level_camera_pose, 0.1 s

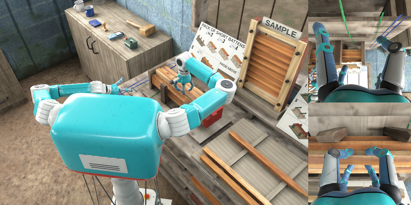R 105 1095 1175, 0 100 0, 14 0 99, 41, tips 0 -27 122, 26 0 122, 0 28 122, -27 0 122. L -253 1160 1240, 61 64 47, -79 54 29, 100, tips 0 57 123, 90 0 114, 0 -57 123, -90 0 114. Base. Camera 2093, -4 71 70, 100 6 0
R526774544500600500514500599041t500500500i500500500m500500500r500500500 L437790560561564547421554529100t500500500i500500500m500500500r500500500 B500500500

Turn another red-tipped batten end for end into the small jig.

R524776547500600500513500599027t500510497i486495495m500488496r515495494 L437790560561564547421554530100i504500496r496500497
